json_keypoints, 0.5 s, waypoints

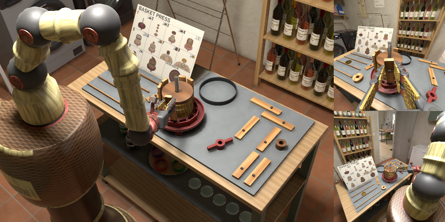R 330 -352 217, 91 17 -38, 20 -98 6, 29. Base. Camera -622 -974 1315, 59 39 -71, 49 -87 -7
{"arm": {"points": [221.0, -372.4, 262.4, 325.3, -328.6, 215.5, 335.2, -376.0, 218.3]}, "base": [0.0, 0.0, 0.000]}

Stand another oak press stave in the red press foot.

{"arm": {"points": [226.8, -371.1, 251.4, 332.0, -332.2, 204.2, 339.9, -371.3, 206.6]}}
